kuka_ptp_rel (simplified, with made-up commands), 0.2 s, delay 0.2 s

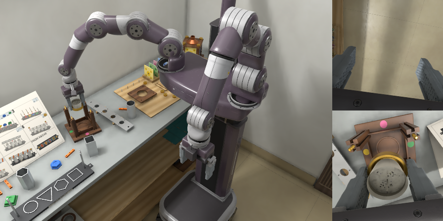R joints 50 58 19 69 1 35 54, 371 -554 184, 0 1 -100, 97 -25 0, 57. L joints 3 11 32 107 0 30 -3, 389 207 332, 0 0 -100, 0 100 0, 94. Torso joints 903. Base. Camera 913 543 1108, -57 -51 -65, -66 75 -1

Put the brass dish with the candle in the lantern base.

R: PTP_REL {A1 0.02, A2 6.41, A3 -0.53, A4 -4.72, A5 0.02, A6 -1.17, A7 -0.04}
R: GRIP(47.4)
L: PTP_REL {A1 -0.03, A2 -0.05, A3 0.01, A4 0.05, A5 -0.01, A6 -0.02, A7 0.04}
